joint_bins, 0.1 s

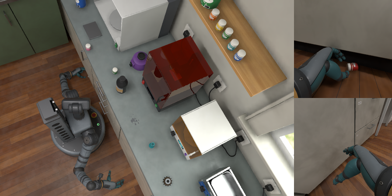R joints -47 29 117 112 -83 97 -148, 118 -502 387, 61 35 -71, 50 -86 1, 96, tips 15 -12 123, 21 106 124, 4 106 125, -13 107 122, -28 104 102. L joints -10 26 73 43 97 -76 -65, 260 511 41, 66 -43 -62, -73 -57 -38, 43, tips 15 -18 124, 24 -76 125, 6 -76 125, -10 -40 66, -21 -39 59. Torso joints 22. Camera 51 -564 2347, 26 25 -93, 88 -45 13

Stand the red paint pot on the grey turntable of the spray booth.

128 128 128 128 128 128 128 255 128 128 128 128 128 128 128 128 128 128 128 128 128 128 128 129 129 128 123 128 128 125 76 128 131 128 128 127 128 128 127 129 128 128 129 128 128 129 128
